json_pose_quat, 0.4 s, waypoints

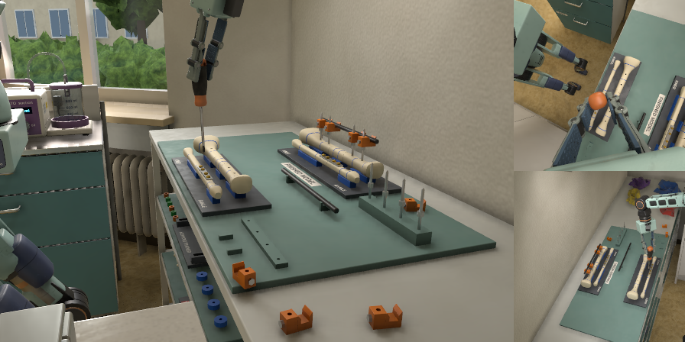R 475 -60 273, -21 26 -94, 80 59 -2, 32. Base. Camera 244 -1044 357, 32 90 -29, 94 -34 0
{"arm": {"position": [0.475, -0.060, 0.273], "rotation": [0.153, -0.445, -0.880, -0.069], "gripper": 0.032}, "base": [0.000, 0.000, 0.000]}

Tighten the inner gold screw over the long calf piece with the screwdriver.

{"arm": {"position": [0.470, -0.063, 0.247], "rotation": [0.168, -0.434, -0.881, -0.083], "gripper": 0.000}}
